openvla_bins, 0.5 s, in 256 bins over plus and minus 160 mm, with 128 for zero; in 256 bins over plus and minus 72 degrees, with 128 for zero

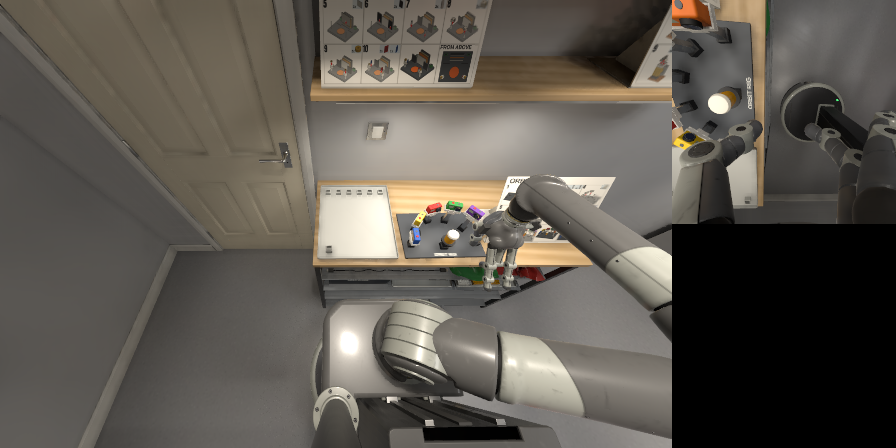R 475 93 745, 0 59 81, 3 81 -59, 58, tips 0 -42 176, 30 119 162, 0 39 178, -30 123 159. Base. Camera 900, 0 -55 -84

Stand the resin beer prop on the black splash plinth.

done
